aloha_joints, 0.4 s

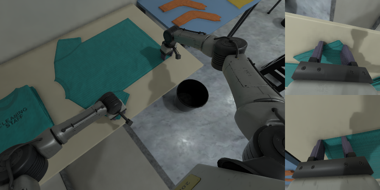R joints 63 49 -85 50 87 -66 1, 583 -523 14, 1 0 -100, 0 100 0, 50. L joints 67 9 -102 88 67 -74 85, 441 -45 14, 0 -1 -100, 0 100 -1, 50. Torso joints 379. Base. Head -37 66. Camera 207 -36 704, 32 -24 -92, -60 -80 0
[1.175, 0.158, -1.787, 1.539, 1.170, -1.294, 1.480, 0.54, 1.104, 0.854, -1.492, 0.869, 1.513, -1.156, 0.016, 0.53, 0.379, 0.000, 0.000, 0.000, -0.648, 1.157]

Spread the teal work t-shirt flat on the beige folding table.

[1.172, 0.157, -1.788, 1.536, 1.172, -1.295, 1.477, 0.43, 1.101, 0.848, -1.491, 0.858, 1.520, -1.162, 0.008, 0.42, 0.378, 0.000, 0.000, 0.000, -0.648, 1.157]
